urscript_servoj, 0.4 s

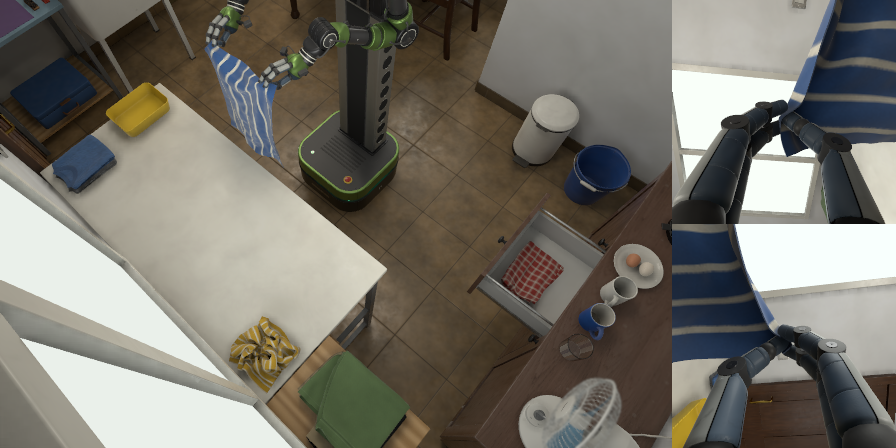R joints -4 -20 142 12 -73 -12, 506 -137 721, 95 31 0, 0 -1 100, 0, tips 0 -4 145, 12 2 147, -12 3 147. L joints -14 -20 142 -2 -71 2, 508 122 721, 98 -21 1, 1 0 -100, 0, tips 0 6 146, 12 -4 148, -12 -2 146. Torso joints 842. Base. Camera 1067 995 1827, -29 -31 -91, -68 73 -3
servoj([-0.0650, -0.3565, 2.4779, 0.2050, -1.2696, -0.2171]) # right
rq_move(255) # right
set_thumb([0.000, -0.004, 0.145]) # right
set_index([0.012, 0.002, 0.147]) # right
set_middle([-0.012, 0.003, 0.147]) # right
servoj([-0.2436, -0.3563, 2.4752, -0.0275, -1.2401, 0.0304]) # left
rq_move(255) # left
set_thumb([0.000, 0.006, 0.146]) # left
set_index([0.012, -0.004, 0.148]) # left
set_middle([-0.012, -0.002, 0.146]) # left
set_torso([0.842])
set_base([0.000, 0.000, 0.0000])

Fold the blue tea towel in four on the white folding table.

servoj([-0.0652, -0.3520, 2.4743, 0.2037, -1.2705, -0.2169]) # right
rq_move(254) # right
set_thumb([0.000, 0.023, 0.128]) # right
set_index([0.012, -0.019, 0.135]) # right
set_middle([-0.012, -0.020, 0.135]) # right
servoj([-0.2422, -0.3519, 2.4711, -0.0261, -1.2402, 0.0290]) # left
set_thumb([0.000, -0.022, 0.129]) # left
set_index([0.012, 0.020, 0.135]) # left
set_middle([-0.012, 0.019, 0.135]) # left
set_base([-0.001, 0.000, 0.0001])
